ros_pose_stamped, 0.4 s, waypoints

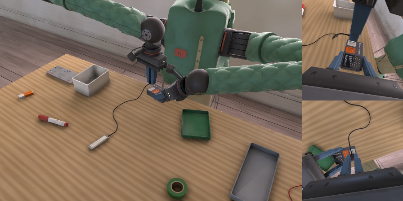R 507 -67 993, -1 0 -100, -37 -93 0, 11. L 515 -20 946, -29 -71 -64, -93 37 0, 55. Camera 1246 217 1541, -72 -28 -64, -37 93 1
right_pose: {position: {x: 0.5074, y: -0.0670, z: 0.9931}, orientation: {x: 0.982, y: -0.188, z: -0.003, w: 0.000}}
right_gripper: {position: 0.0108}
left_pose: {position: {x: 0.5151, y: -0.0197, z: 0.9458}, orientation: {x: 0.509, y: -0.749, z: 0.236, w: 0.352}}
left_gripper: {position: 0.0546}

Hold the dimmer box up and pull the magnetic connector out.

right_pose: {position: {x: 0.5071, y: -0.0670, z: 0.9931}, orientation: {x: 0.982, y: -0.189, z: -0.002, w: 0.000}}
right_gripper: {position: 0.0000}
left_pose: {position: {x: 0.5148, y: -0.0203, z: 0.9053}, orientation: {x: 0.509, y: -0.749, z: 0.237, w: 0.351}}
left_gripper: {position: 0.0446}
